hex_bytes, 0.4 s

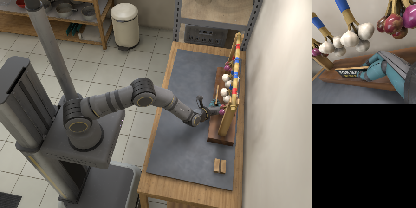R 294 1140 808, 20 39 90, 95 13 -27, 4, tips 13 28 105, 18 43 106, 3 46 105. Base. Camera 1219, 0 82 57, 100 0 0

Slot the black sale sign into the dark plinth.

800800800800800800CA58027B17FD7FF87C805800856801800800800
